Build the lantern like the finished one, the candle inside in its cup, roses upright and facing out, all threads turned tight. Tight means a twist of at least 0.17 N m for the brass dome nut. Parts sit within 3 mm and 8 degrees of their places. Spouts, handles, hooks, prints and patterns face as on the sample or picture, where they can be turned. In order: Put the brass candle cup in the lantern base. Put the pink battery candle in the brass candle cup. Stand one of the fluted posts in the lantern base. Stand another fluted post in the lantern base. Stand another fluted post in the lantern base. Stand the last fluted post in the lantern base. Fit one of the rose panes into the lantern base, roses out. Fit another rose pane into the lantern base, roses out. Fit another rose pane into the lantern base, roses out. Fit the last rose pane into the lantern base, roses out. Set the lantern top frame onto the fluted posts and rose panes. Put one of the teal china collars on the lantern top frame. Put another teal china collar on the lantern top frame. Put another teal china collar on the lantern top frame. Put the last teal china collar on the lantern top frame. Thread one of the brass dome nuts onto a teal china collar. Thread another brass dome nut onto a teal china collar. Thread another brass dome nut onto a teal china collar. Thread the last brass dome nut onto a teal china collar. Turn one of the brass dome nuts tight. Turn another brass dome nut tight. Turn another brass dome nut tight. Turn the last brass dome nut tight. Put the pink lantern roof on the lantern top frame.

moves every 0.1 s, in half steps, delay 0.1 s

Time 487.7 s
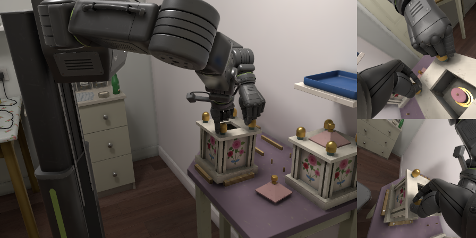C522 R521594459500600500514500599000t514532602i514548604m505537553r492536547l482535543e499515374 L545594469500600500479500598000t515464601i515459601m506462552r491464547l482465543e511534557

Ri498508502 Lt497505502i498492503m499501510r500502508l501502507
Rr500500502 Lt498494499i500502500m499501508r500502506l501502505
Ri499503501m500500503r500500502l500500501 L502500501t497505502i500497501
Rm500500503l500500501 Lt496506502m500500502r500500502l500500502
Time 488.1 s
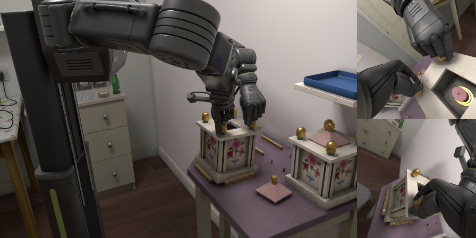C522 R521594459500600500514500599010t513524605i513556606m505536559r492534553l482533548e499514374 L545594469500600500483500598000t516465603i514455604m505463560r492466553l482467548e511534557

Rm500500504r500500502l500500502 Lt495507502
Ri500499499m500501504 L500500500t494506501i499497501
Ri500498499m500501504 Lt494505501m500500501r500500501
Ri500497499 Lt494504500i499500500
